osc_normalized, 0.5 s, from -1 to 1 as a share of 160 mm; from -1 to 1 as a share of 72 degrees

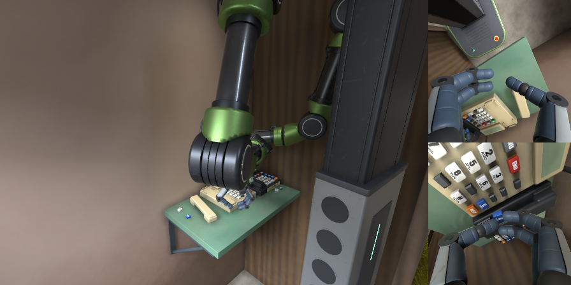R 402 -111 877, 18 -40 -90, 95 -18 26, 2, tips 0 -10 129, 12 13 132, -12 5 128. L 197 148 928, 0 0 -100, 51 86 0, 18, tips 0 18 130, 12 -17 131, -12 -17 131. Base. Camera -318 615 1392, 77 -56 -30, -59 -81 0

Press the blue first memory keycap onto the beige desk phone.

[0.077, 0.035, -0.099, -0.029, 0.075, 0.007, 1.00, 0.000, 0.000, 0.000, 0.000, 0.000, 0.000, 0.000, 0.000, 0.000, 0.005, 0.003, -0.002, 0.000, 0.000, 0.000, 0.71, 0.000, 0.000, 0.000, 0.000, 0.000, 0.000, 0.000, 0.000, 0.000, 0.000, 0.000, 0.000]
